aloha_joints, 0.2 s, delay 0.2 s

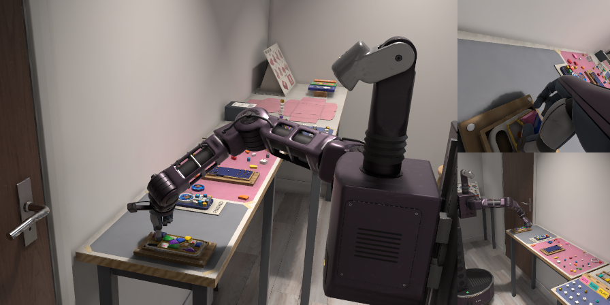R joints 98 36 -126 84 64 -74 120, 576 -270 845, -1 0 -100, 48 -88 0, 16, tips 14 18 91, 14 58 92, 6 36 60, -8 34 53, -18 33 49. Torso joints 624. Base. Camera 102 787 1500, 24 -91 -34, -96 -27 3
[1.705, 0.625, -2.206, 1.467, 1.110, -1.291, 2.090, 0.20, 0.014, 0.018, 0.091, 0.014, 0.058, 0.092, 0.006, 0.036, 0.060, -0.008, 0.034, 0.053, -0.018, 0.033, 0.049, 0.624, 0.000, 0.000, 0.000]

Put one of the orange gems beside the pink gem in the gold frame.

[1.714, 0.630, -2.204, 1.474, 1.114, -1.299, 2.085, 0.28, 0.013, 0.014, 0.091, 0.013, 0.064, 0.092, 0.006, 0.036, 0.062, -0.008, 0.034, 0.055, -0.018, 0.033, 0.049, 0.624, 0.000, 0.000, 0.000]
